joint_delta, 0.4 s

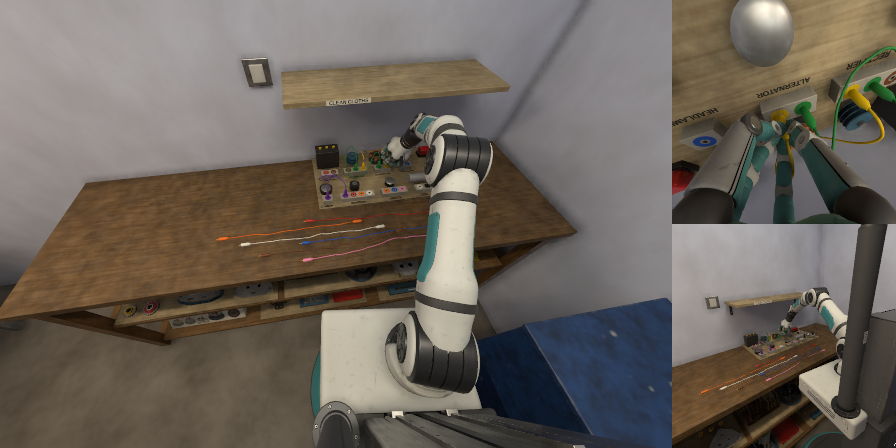R joints 12 53 64 27 47 -59, 828 -73 65, 38 26 -89, 76 45 46, 5, tips 0 -9 143, 11 1 151, 5 10 146, -6 9 147, -9 -3 150. Torso joints 587. Base. Camera 14 184 723, 58 -2 -81, -3 -100 0

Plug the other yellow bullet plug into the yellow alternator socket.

R500499501500501501523t500521484i451511457m481469468r522469466l545514459 B500500500
